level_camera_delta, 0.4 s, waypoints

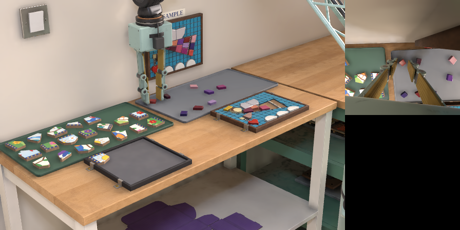R -81 688 1782, 0 100 0, 85 0 53, 41. Camera 723, -1 39 92, 100 2 0

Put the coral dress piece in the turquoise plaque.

R500502500500500500483
